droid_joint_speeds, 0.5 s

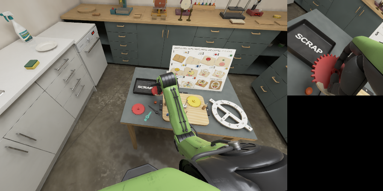R joints 18 11 110 -93 18, 549 -242 113, 0 0 -100, 95 -32 0, 4, tips 18 33 106, 18 60 109, 7 45 63, -10 42 56. Torso joints 771. Base. Camera 123 -21 669, 59 -17 -79, -27 -96 0

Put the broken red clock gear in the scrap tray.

[0.00, 0.01, -0.01, 0.01, 0.00, 1.00, 0.000, 0.000, 0.000, 0.000, 0.000, 0.000, 0.000, 0.000, 0.000, 0.000, 0.000, 0.000, 0.000, 0.045, 0.002, 0.163]
